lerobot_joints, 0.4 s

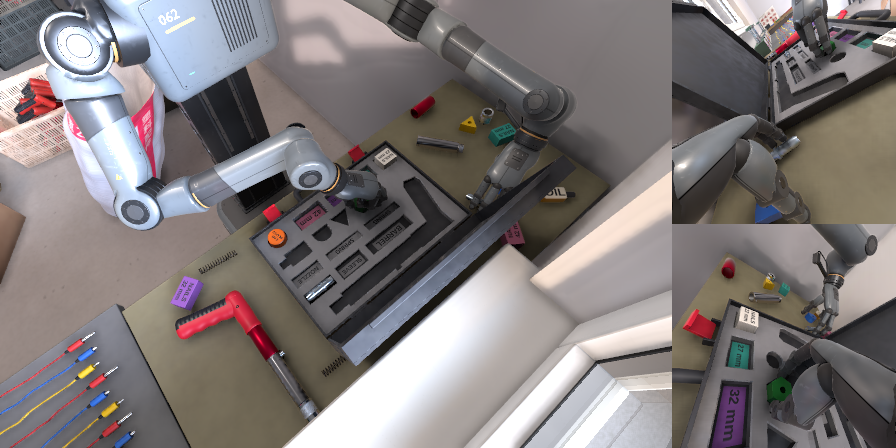R joints 28 24 -53 112 32 -68 9, 466 76 33, 0 0 -100, 50 86 0, 29, tips 16 25 123, 26 70 125, 6 70 124, -14 42 57. L joints 43 44 -25 57 88 -80 -74, 638 326 19, 0 0 -100, -24 97 0, 91, tips 17 7 124, 28 -100 125, 6 -101 125, -13 -40 66. Torso joints 606. Base. Camera 793 -200 758, -39 24 -89, 63 77 -7
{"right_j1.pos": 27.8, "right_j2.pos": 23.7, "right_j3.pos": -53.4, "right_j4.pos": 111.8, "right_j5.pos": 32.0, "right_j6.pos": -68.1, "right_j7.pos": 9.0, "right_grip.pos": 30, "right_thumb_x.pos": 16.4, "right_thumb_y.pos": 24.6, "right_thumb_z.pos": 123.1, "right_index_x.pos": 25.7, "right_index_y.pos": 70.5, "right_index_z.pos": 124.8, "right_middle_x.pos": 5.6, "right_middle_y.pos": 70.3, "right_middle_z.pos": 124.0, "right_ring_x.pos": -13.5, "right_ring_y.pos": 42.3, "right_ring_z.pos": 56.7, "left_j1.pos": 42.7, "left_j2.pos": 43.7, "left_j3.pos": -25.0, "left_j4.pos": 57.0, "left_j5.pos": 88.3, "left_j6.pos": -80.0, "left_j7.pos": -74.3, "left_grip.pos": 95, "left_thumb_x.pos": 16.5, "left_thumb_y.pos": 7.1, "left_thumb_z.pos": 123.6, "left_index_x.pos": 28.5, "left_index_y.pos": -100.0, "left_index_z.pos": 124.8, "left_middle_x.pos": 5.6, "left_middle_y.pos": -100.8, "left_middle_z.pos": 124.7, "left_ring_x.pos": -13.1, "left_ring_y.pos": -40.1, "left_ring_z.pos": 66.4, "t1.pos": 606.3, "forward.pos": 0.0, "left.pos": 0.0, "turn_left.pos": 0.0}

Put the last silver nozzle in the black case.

{"right_j1.pos": 27.9, "right_j2.pos": 23.6, "right_j3.pos": -53.4, "right_j4.pos": 111.7, "right_j5.pos": 32.1, "right_j6.pos": -68.2, "right_j7.pos": 9.0, "right_grip.pos": 15, "right_thumb_x.pos": 17.6, "right_thumb_y.pos": 36.7, "right_thumb_z.pos": 120.6, "right_index_x.pos": 24.7, "right_index_y.pos": 63.7, "right_index_z.pos": 123.5, "right_middle_x.pos": 5.6, "right_middle_y.pos": 64.3, "right_middle_z.pos": 122.1, "right_ring_x.pos": -13.3, "right_ring_y.pos": 41.5, "right_ring_z.pos": 57.1, "left_j1.pos": 42.6, "left_j2.pos": 43.4, "left_j3.pos": -25.1, "left_j4.pos": 57.2, "left_j5.pos": 88.1, "left_j6.pos": -79.7, "left_j7.pos": -74.0, "left_grip.pos": 62, "left_thumb_x.pos": 16.7, "left_thumb_y.pos": -9.2, "left_thumb_z.pos": 123.9, "left_index_x.pos": 26.9, "left_index_y.pos": -82.9, "left_index_z.pos": 124.9, "left_middle_x.pos": 5.6, "left_middle_y.pos": -83.2, "left_middle_z.pos": 124.7, "left_ring_x.pos": -13.3, "left_ring_y.pos": -40.1, "left_ring_z.pos": 66.6, "t1.pos": 606.2, "forward.pos": 0.0, "left.pos": 0.0, "turn_left.pos": 0.0}
